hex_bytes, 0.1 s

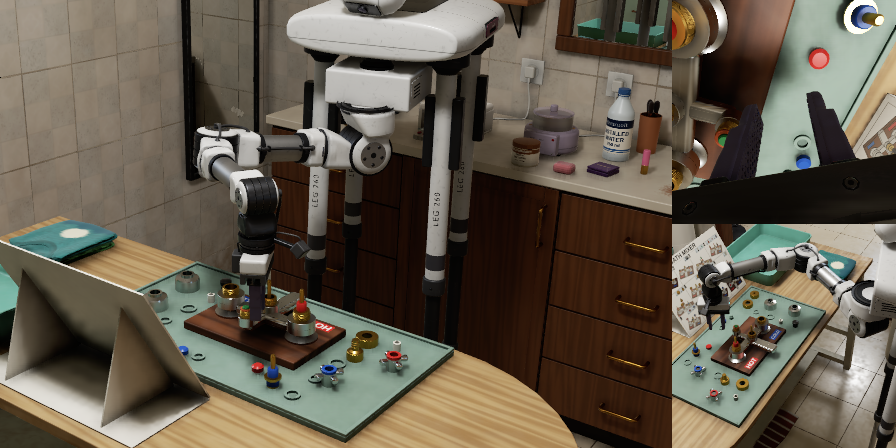R -122 811 1627, 0 100 0, -8 0 -100, 37. Base. Camera 935, 1 36 93, 100 -3 0

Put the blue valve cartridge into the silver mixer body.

8728E580B800800800AAC800800800
